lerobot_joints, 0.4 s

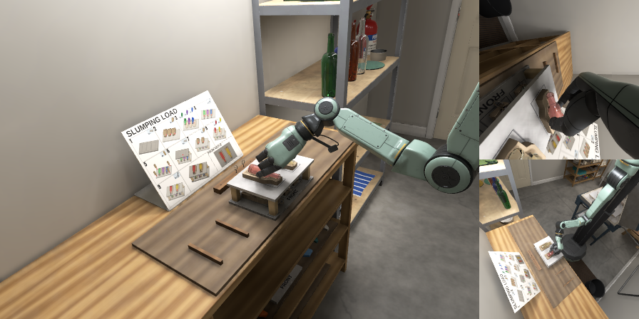R joints 13 6 102 44 -73 -113, 650 -9 127, 72 -8 -69, 11 99 0, 14, tips 20 33 148, 21 78 150, 8 55 75, -13 52 68. Torso joints 761. Base. Camera 218 786 697, 47 -72 -50, -86 -50 -10
{"j1.pos": 13.4, "j2.pos": 6.2, "j3.pos": 102.5, "j4.pos": 43.7, "j5.pos": -72.8, "j6.pos": -112.9, "grip.pos": 12, "thumb_x.pos": 19.9, "thumb_y.pos": 32.7, "thumb_z.pos": 148.5, "index_x.pos": 20.5, "index_y.pos": 77.9, "index_z.pos": 149.8, "middle_x.pos": 8.3, "middle_y.pos": 54.5, "middle_z.pos": 75.3, "ring_x.pos": -13.5, "ring_y.pos": 52.2, "ring_z.pos": 67.6, "t1.pos": 761.4, "forward.pos": 0.0, "left.pos": 0.0, "turn_left.pos": 0.0}

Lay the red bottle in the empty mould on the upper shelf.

{"j1.pos": 13.3, "j2.pos": 6.2, "j3.pos": 102.5, "j4.pos": 43.7, "j5.pos": -72.8, "j6.pos": -112.9, "grip.pos": 15, "thumb_x.pos": 19.6, "thumb_y.pos": 31.2, "thumb_z.pos": 148.6, "index_x.pos": 20.4, "index_y.pos": 79.7, "index_z.pos": 150.1, "middle_x.pos": 8.3, "middle_y.pos": 54.0, "middle_z.pos": 75.8, "ring_x.pos": -13.5, "ring_y.pos": 51.4, "ring_z.pos": 67.9, "t1.pos": 761.5, "forward.pos": 0.0, "left.pos": 0.0, "turn_left.pos": 0.0}
